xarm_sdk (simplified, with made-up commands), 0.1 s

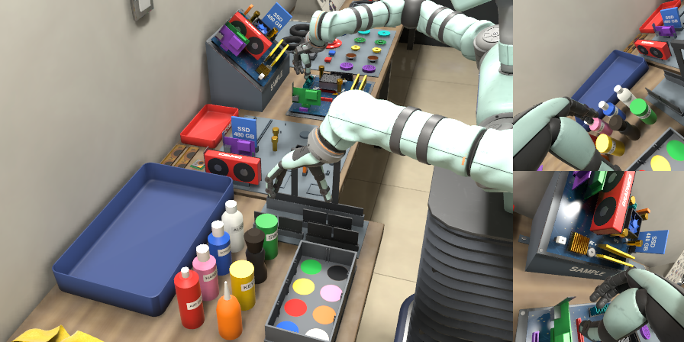R 619 -299 115, 0 -1 -100, 69 -72 0, 26, tips 13 20 104, 20 59 105, 5 59 105. L 424 407 234, -6 0 -100, -100 -1 6, 81, tips 13 10 103, 18 -89 104, 3 -90 105. Base. Camera 216 1151 841, 30 -76 -58, -94 -34 -4
right.set_servo_cartesian([619.2, -299.1, 115.2, 179.8, 0.2, 43.6])
right.set_gripper_position(279)
right.move_thumb(12.7, 19.9, 104.2)
right.move_index(19.9, 58.8, 105.0)
right.move_middle(5.2, 59.2, 105.0)
left.set_servo_cartesian([424.5, 407.2, 233.6, 176.6, -0.1, -89.7])
left.set_gripper_position(850)
left.move_thumb(12.7, 10.3, 103.3)
left.move_index(17.8, -89.0, 104.3)
left.move_middle(3.4, -89.5, 105.2)
base.move(0.0, 0.0, 0.0)

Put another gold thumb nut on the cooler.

right.set_servo_cartesian([621.8, -269.5, 113.5, 179.9, 0.1, 52.6])
right.set_gripper_position(280)
right.move_thumb(12.1, 20.1, 104.3)
right.move_index(19.8, 58.8, 105.0)
right.move_middle(5.9, 58.7, 105.0)
left.set_servo_cartesian([424.3, 407.0, 233.8, 176.6, 0.0, -89.7])
base.move(0.0, 0.1, 0.0)
